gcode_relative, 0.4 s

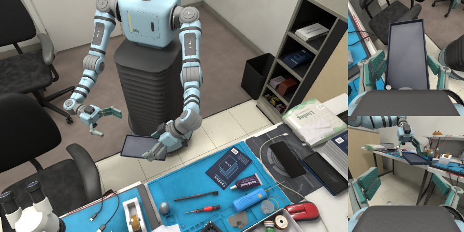R 532 19 59, 13 99 0, 99 -13 8, 120. L 585 226 73, 23 -63 -74, -97 -19 -14, 98. Camera 1002 486 882, -58 -22 -79, -33 94 -2

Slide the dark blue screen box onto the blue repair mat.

T2 G91 G1 X25.8 Y55.6 Z-0.7 A-0.2 B-0.3 C15.7 S93.9
